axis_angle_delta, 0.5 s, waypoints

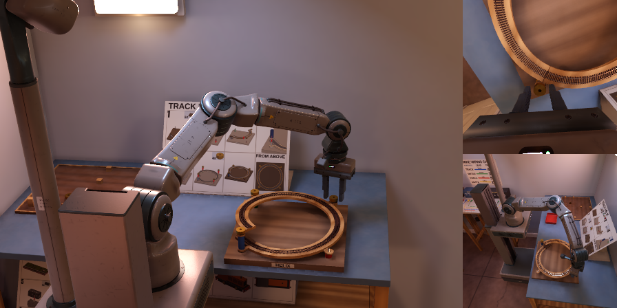R 560 -403 75, -1 1 -100, 26 96 1, 36. Base. Camera -1141 -486 1039, 88 20 -44, 20 -98 -5

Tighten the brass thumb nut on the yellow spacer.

position: 0.0 0.0 -0.1; rotation: 0.00 0.00 1.00 23.6; gripper: 3.2
base: 0.0 0.0 0.0
